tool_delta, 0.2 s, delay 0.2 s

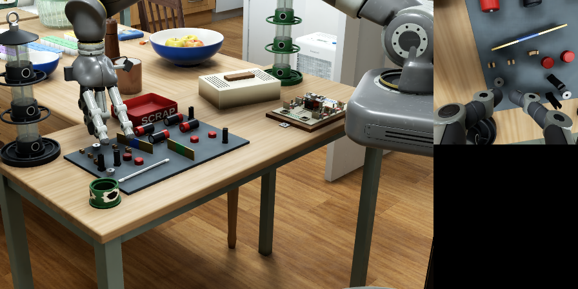R -282 573 1336, -1 100 -8, 55 -6 -83, 8, tips 0 -17 176, 30 124 157, 0 14 178, -30 124 157. Base. Camera 1403, 0 42 91, 100 -1 0

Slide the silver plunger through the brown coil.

R509514490507506500499t500500500i500500499m500500500r500499500 B500500500
